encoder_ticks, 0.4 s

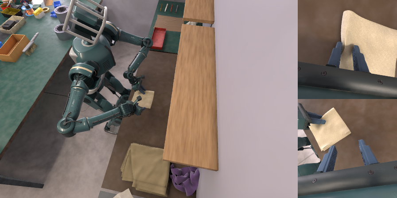R joints 98 86 -105 124 109 -49 -37, 394 -249 956, 28 58 -76, 91 -42 1, 50. L joints 73 11 -113 116 28 -87 -60, 369 -16 797, 58 -7 -81, 0 -100 9, 24. Torso joints 373. Base. Camera 548 -772 1929, -9 52 -85, 98 18 0
3166,3032,848,3460,3289,1491,1628,50,2880,2175,762,3373,2372,1061,1360,24,373,0,0,2048

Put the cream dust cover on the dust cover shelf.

3166,3031,848,3459,3289,1491,1627,50,2878,2170,764,3366,2377,1063,1358,19,373,0,0,2048
